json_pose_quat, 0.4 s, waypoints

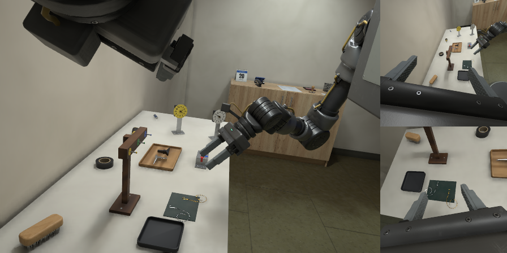R 475 -90 945, 67 28 -69, 38 -92 -1, 72. L 533 373 1273, 35 -87 -33, -88 -20 -43, 110. Camera 398 624 1285, 18 -93 -33, -97 -22 10
{"right": {"position": [0.475, -0.090, 0.945], "rotation": [0.081, -0.902, -0.176, -0.386], "gripper": 0.072}, "left": {"position": [0.533, 0.373, 1.273], "rotation": [0.202, 0.553, -0.601, 0.540], "gripper": 0.110}}

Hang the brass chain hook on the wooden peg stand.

{"right": {"position": [0.490, -0.077, 0.863], "rotation": [0.043, -0.932, -0.119, -0.339]}, "left": {"position": [0.534, 0.372, 1.272], "rotation": [0.202, 0.554, -0.601, 0.540]}}
